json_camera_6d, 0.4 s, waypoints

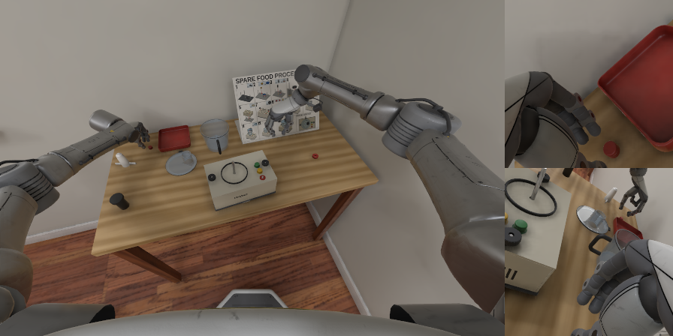R 108 -148 796, 0 62 79, -100 2 -2, 26, tips 15 29 134, 25 71 135, 7 71 135, -11 43 71. L -505 -119 903, 0 61 79, 11 79 -60, 28, tips 15 -29 134, 26 -73 136, 7 -73 135, -11 -44 72. Base. Head 0 52. Camera 687, 0 -62 -79
{"right": {"position": [0.108, -0.148, 0.796], "rotation": [0.029, 0.787, -0.617, -1.000, 0.024, -0.017], "gripper": 0.026, "thumb": [0.015, 0.029, 0.134], "index": [0.025, 0.071, 0.135], "middle": [0.007, 0.071, 0.135], "ring": [-0.011, 0.043, 0.071]}, "left": {"position": [-0.505, -0.119, 0.903], "rotation": [0.994, -0.087, 0.070, 0.112, 0.789, -0.605], "gripper": 0.028, "thumb": [0.015, -0.029, 0.134], "index": [0.026, -0.073, 0.136], "middle": [0.007, -0.073, 0.135], "ring": [-0.011, -0.044, 0.072]}, "base": [0.000, 0.000, 0.000], "head": [0.001, 0.901]}

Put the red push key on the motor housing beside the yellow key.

{"right": {"position": [0.107, -0.149, 0.797], "rotation": [0.029, 0.786, -0.617, -1.000, 0.024, -0.018], "gripper": 0.026, "thumb": [0.015, 0.029, 0.134], "index": [0.025, 0.071, 0.135], "middle": [0.007, 0.071, 0.135], "ring": [-0.011, 0.043, 0.070]}, "left": {"position": [-0.497, -0.108, 0.936], "rotation": [0.994, -0.085, 0.073, 0.112, 0.791, -0.602], "gripper": 0.028, "thumb": [0.015, -0.029, 0.135], "index": [0.026, -0.073, 0.136], "middle": [0.007, -0.073, 0.136], "ring": [-0.011, -0.043, 0.071]}, "base": [0.000, 0.000, 0.000], "head": [0.001, 0.901]}
